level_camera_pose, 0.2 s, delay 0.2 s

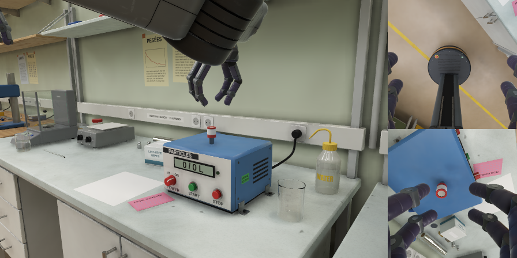R 51 69 838, -12 98 18, -91 -4 -42, 55, tips 22 -41 176, 22 33 175, -22 33 175, -22 -33 175. L -502 -89 642, 0 100 0, 100 0 8, 151, tips 22 88 176, 22 -88 176, -22 -88 176, -22 88 176. Camera 1270, 0 19 98, 100 2 0
R513517460488598518409496458055t500500500i500500500m500500500r500500500 L374478410500600500600500508151t500500500i500500500m500500500r500500500

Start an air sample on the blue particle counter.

R515528475486596524413500451057t500502501i500505501m500505501r500495501
